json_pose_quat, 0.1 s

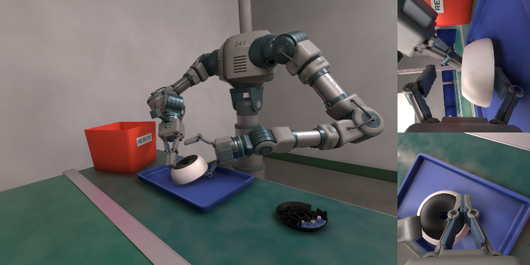R 503 149 63, 39 54 -74, 62 -75 -22, 0. L 450 171 65, 76 -61 -21, -16 14 -98, 92. Camera 768 681 264, -56 -80 -19, -81 58 -6
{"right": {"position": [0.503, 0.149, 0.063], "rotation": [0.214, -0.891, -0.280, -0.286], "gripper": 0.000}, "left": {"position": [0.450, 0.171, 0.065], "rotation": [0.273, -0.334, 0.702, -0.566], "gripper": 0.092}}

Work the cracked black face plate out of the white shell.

{"right": {"position": [0.503, 0.149, 0.058], "rotation": [0.213, -0.892, -0.279, -0.284]}, "left": {"position": [0.443, 0.177, 0.067], "rotation": [0.279, -0.343, 0.700, -0.560], "gripper": 0.078}}
